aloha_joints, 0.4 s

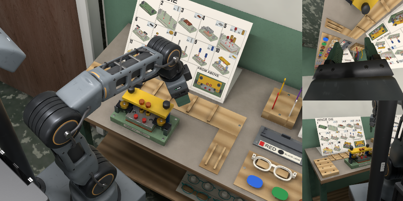R joints 4 -18 119 -9 64 31, 384 -48 225, 26 -16 -95, 53 85 1, 60. Torso joints 360. Base. Camera -248 -487 1152, 47 41 -78, 67 -74 1
[0.070, -0.312, 2.075, -0.154, 1.111, 0.544, 0.64, 0.360, 0.000, 0.000, 0.000]

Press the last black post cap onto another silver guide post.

done
